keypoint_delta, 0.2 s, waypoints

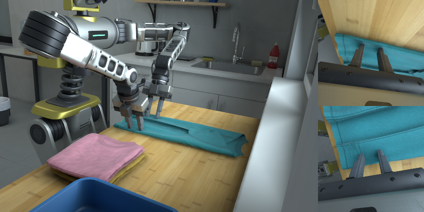R -59 367 881, 16 93 34, 91 -1 -42, 32. L -2 367 1007, -15 93 -34, 91 0 -41, 32. Base. Camera 386, 2 31 95, 100 -6 0

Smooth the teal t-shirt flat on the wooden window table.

R489501505499500500499500500 L488501505499500500500500500 B500500500
